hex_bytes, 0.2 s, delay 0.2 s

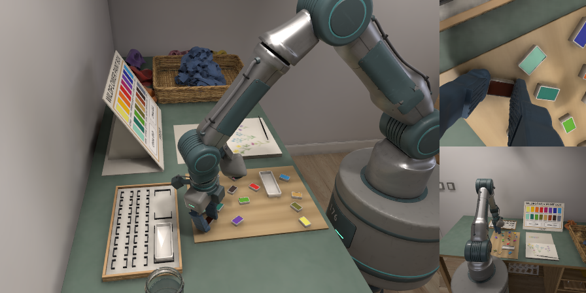R 0 648 649, 12 97 21, 49 -24 84, 28. Base. Camera 671, 2 55 84, 100 -4 0

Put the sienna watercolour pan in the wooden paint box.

80381C786800800800B76800800800
